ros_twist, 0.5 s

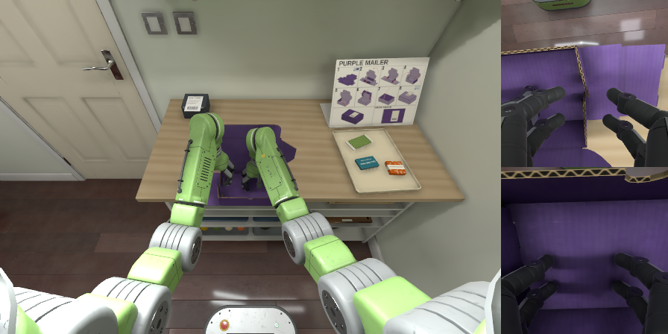R 578 -30 18, 2 1 -100, 1 100 1, 70, tips 19 -43 147, 18 43 147, -18 43 146, -18 -43 147. L 562 118 88, 3 -1 -100, 12 99 -1, 47, tips 18 33 146, 18 -30 146, -18 -32 147, -18 31 147. Base. Head 0 53. Camera 104 0 759, 60 0 -80, 0 -100 0

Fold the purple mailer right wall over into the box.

right_twist: {linear: {x: 0.000, y: 0.000, z: 0.000}, angular: {x: 0.00, y: 0.00, z: 0.00}}
right_gripper: {position: 0.073}
right_thumb: {thumb_x: 0.002, thumb_y: -0.002, thumb_z: -0.002}
right_index: {index_x: 0.000, index_y: 0.002, index_z: 0.001}
right_middle: {middle_x: 0.000, middle_y: 0.000, middle_z: 0.000}
right_ring: {ring_x: 0.000, ring_y: 0.000, ring_z: 0.000}
left_twist: {linear: {x: -0.022, y: 0.029, z: 0.009}, angular: {x: -0.09, y: -0.21, z: -1.04}}
left_gripper: {position: 0.077}
left_thumb: {thumb_x: 0.000, thumb_y: 0.012, thumb_z: 0.000}
left_index: {index_x: 0.000, index_y: -0.018, index_z: 0.000}
left_middle: {middle_x: 0.000, middle_y: -0.017, middle_z: 0.000}
left_ring: {ring_x: 0.000, ring_y: 0.016, ring_z: 0.000}
cmd_vel: {linear: {x: 0.000, y: 0.000}, angular: {z: 0.000}}
head: {pan: 0.00, tilt: 0.00}
